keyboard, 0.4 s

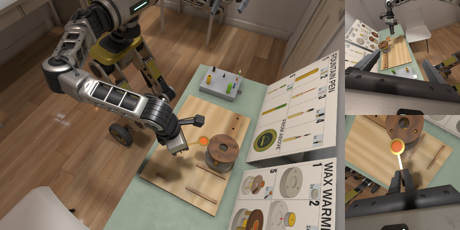R 45 610 317, 36 93 11, 28 0 -96, 11. L 206 426 776, -47 41 -78, -65 43 62, 110. Camera 747, 1 82 58, 100 -2 0

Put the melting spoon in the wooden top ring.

R> d22 r1 w14 e16 x11
